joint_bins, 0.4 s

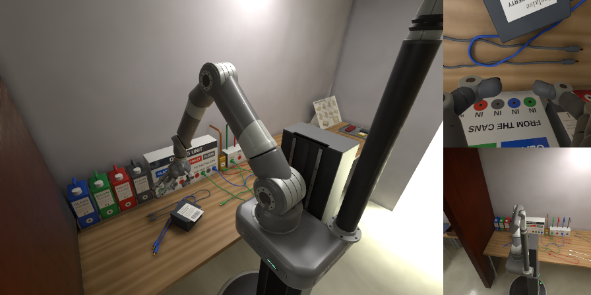R joints 86 39 5 109 1 30 -97, 176 -540 142, 13 -10 -99, 99 1 13, 38, tips 0 -32 158, 30 123 159, 0 30 160, -30 124 157. Torso joints 862. Base. Camera 458 278 841, -50 -72 -48, -82 58 -1

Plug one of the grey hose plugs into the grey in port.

127 128 127 128 128 128 129 64 128 128 128 128 128 128 128 128 128 128 128 128 128 136 128 128
